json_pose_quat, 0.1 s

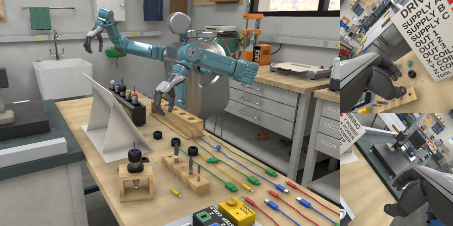R 542 -257 330, -1 0 -100, 97 26 -2, 47, tips 15 16 124, 24 78 125, 6 78 125. L 511 522 191, -1 0 -100, -97 -24 1, 25, tips 15 -27 124, 24 -67 125, 6 -67 126. Base. Camera 971 1354 521, -47 -82 -34, -87 50 0
{"right": {"position": [0.542, -0.257, 0.330], "rotation": [0.005, -0.608, -0.794, 0.006], "gripper": 0.047, "thumb": [0.015, 0.016, 0.124], "index": [0.024, 0.078, 0.125], "middle": [0.006, 0.078, 0.125]}, "left": {"position": [0.511, 0.522, 0.191], "rotation": [0.002, 0.787, -0.617, -0.004], "gripper": 0.025, "thumb": [0.015, -0.027, 0.124], "index": [0.024, -0.067, 0.125], "middle": [0.006, -0.067, 0.126]}, "base": [0.000, 0.000, 0.000]}

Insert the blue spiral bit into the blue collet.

{"right": {"index": [0.023, 0.078, 0.125]}, "left": {"position": [0.515, 0.585, 0.179], "rotation": [-0.002, 0.813, -0.582, -0.005], "thumb": [0.015, -0.026, 0.124]}}
